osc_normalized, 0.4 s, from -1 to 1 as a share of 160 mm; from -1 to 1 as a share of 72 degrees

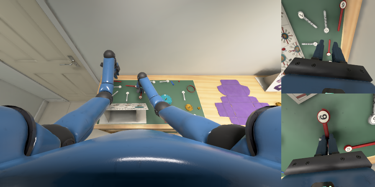R 556 -9 51, -5 1 -100, 19 98 0, 10. L 644 220 189, 0 0 -100, 97 -23 0, 28. Base. Head 0 62. Camera 96 1 870, 47 0 -88, 0 -100 0

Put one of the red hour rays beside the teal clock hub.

[-0.228, -0.236, 0.062, -0.012, -0.010, -0.475, 1.00, 0.000, 0.000, 0.000, 0.000, 0.000, 0.000, 0.41, 0.000, 0.000, 0.000, 0.000, 0.000]
